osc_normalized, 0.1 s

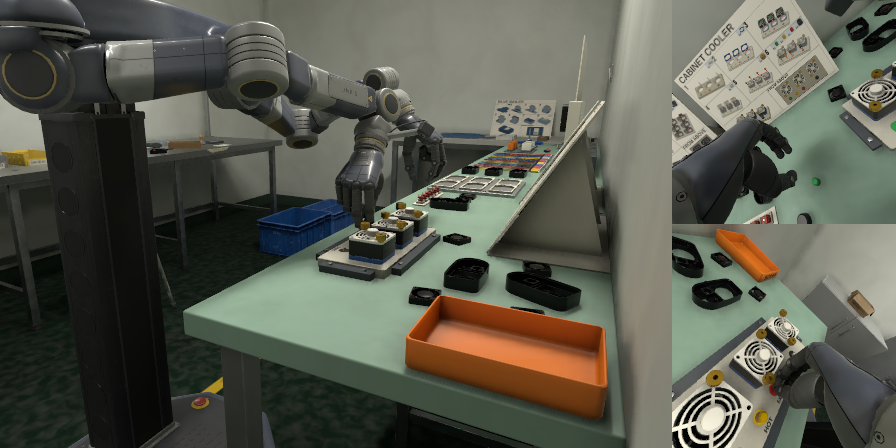R 436 138 42, 1 0 -100, 13 -99 0, 0, tips 14 43 124, 23 50 124, 6 50 123, -10 42 61, -21 40 55. L 452 404 99, 0 0 -100, -100 0 0, 24, tips 15 -27 124, 23 -66 125, 6 -67 126, -10 -40 66, -22 -39 59. Base. Camera 777 -634 267, -45 85 -26, 88 47 0

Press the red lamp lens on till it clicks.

[0.001, -0.001, 0.025, 0.000, 0.000, 0.000, 1.00, 0.000, -0.014, 0.000, 0.001, 0.010, 0.005, 0.000, 0.011, 0.000, 0.000, 0.000, 0.000, 0.000, 0.000, 0.000, 0.000, 0.000, 0.000, 0.000, 0.000, 0.000, 0.50, 0.000, 0.000, 0.000, 0.000, 0.000, 0.000, 0.000, 0.000, 0.000, 0.000, 0.000, 0.000, 0.000, 0.000, 0.000, 0.000, 0.000, 0.000]
